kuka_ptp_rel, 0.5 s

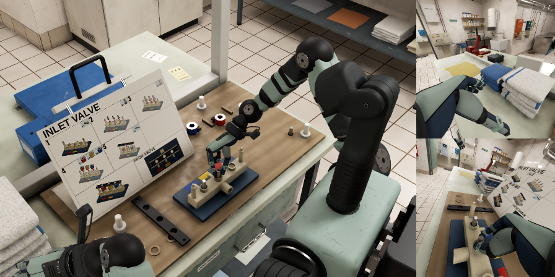R joints 140 11 -9 115 -50 -15 -28, 438 -98 90, -31 43 -85, 75 66 6, 5, tips 12 26 105, 13 48 106, 6 37 54, -8 35 48. L joints 168 80 51 114 85 16 15, 480 441 275, 63 -31 -71, -44 -90 1, 81, tips 13 10 103, 18 -89 104, 3 -90 105, -11 -90 102. Torso joints 703. Camera -71 648 1060, 43 -59 -68, -81 -59 0

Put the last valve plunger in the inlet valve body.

R: GRIP(17.2)
R: SET_thumb({thumb_x -0.3, thumb_y -9.4, thumb_z 0.1})
R: SET_index({index_x -1.3, index_y 11.5, index_z -0.9})
R: SET_middle({middle_x 0.0, middle_y -1.0, middle_z 4.1})
R: SET_ring({ring_x 0.0, ring_y -0.5, ring_z 4.1})
